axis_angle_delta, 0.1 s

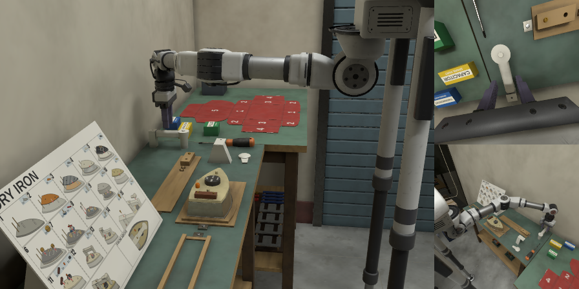R 827 -321 892, 0 -1 -100, 0 100 -1, 39. Base. Camera 361 1179 1399, 18 -92 -36, -98 -18 -3

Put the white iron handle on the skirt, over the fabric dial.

position: 0.1 0.0 -1.6
base: 0.0 0.0 0.0
